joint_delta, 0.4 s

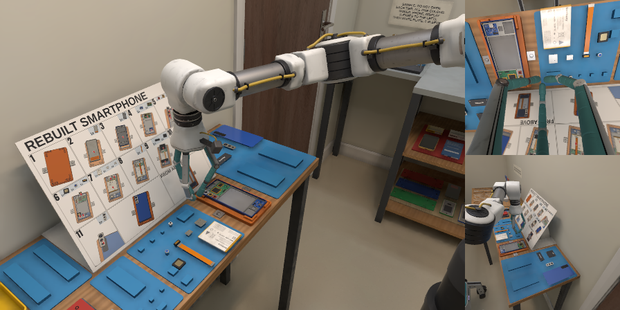R joints 68 20 -81 92 68 -93 19, 586 -12 57, 0 -3 -100, 63 78 -2, 8, tips 0 -11 199, 9 5 199, -8 5 199. Torso joints 421. Base. Camera 149 524 612, 44 -72 -54, -85 -53 1

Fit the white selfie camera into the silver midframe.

R474422546420467483850504t500498501i502501501m498501501 B500500500
